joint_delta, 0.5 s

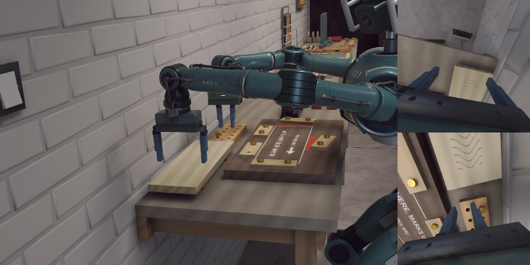R joints 99 15 -92 67 -82 94 -37, 549 -65 88, -1 0 -100, 100 -1 -1, 32. L joints 115 49 -113 64 107 -93 -78, 546 407 126, 0 -1 -100, 100 0 0, 110. Torso joints 253. Base. Camera 114 1540 523, 31 -91 -27, -95 -30 -6

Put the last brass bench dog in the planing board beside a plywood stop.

R462487485376472468386500 B500500500
